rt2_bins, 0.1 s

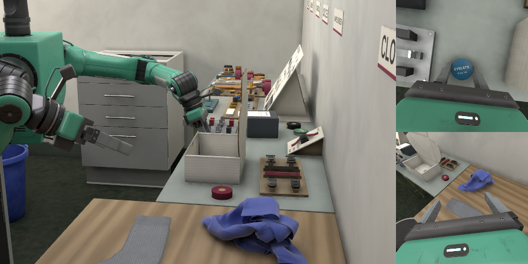R 386 -571 218, 78 36 -51, 49 -86 14, 110. L 621 120 17, 39 -8 -92, -21 -98 -1, 52. Base. Camera 512 -1534 513, 4 96 -27, 100 -4 0

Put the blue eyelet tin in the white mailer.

0 128 128 128 128 128 128 0 128 128 134 128 128 128 143 128 128 128
